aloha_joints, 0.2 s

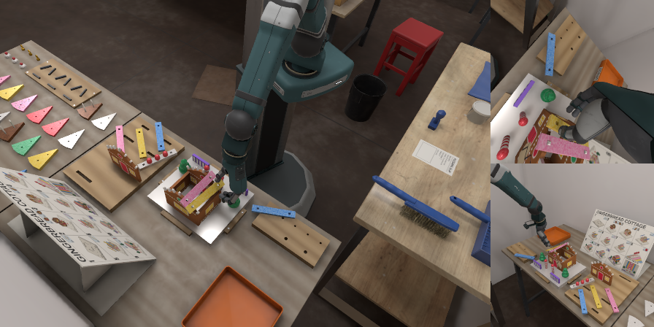R joints 59 32 104 27 -68, 311 -462 138, -47 -30 -83, 87 -1 -49, 30, tips 15 25 124, 21 69 126, 5 70 125. Torso joints 632. Base. Camera 766 -730 941, -49 37 -79, 53 85 7
[1.023, 0.561, 1.823, 0.464, -1.184, 0.31, 0.015, 0.025, 0.124, 0.021, 0.069, 0.126, 0.005, 0.070, 0.125, 0.632, 0.000, 0.000, 0.000]

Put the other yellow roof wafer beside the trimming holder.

[1.029, 0.652, 1.652, 0.705, -1.235, 0.33, 0.015, 0.023, 0.124, 0.021, 0.069, 0.126, 0.005, 0.070, 0.125, 0.632, 0.000, 0.000, 0.000]
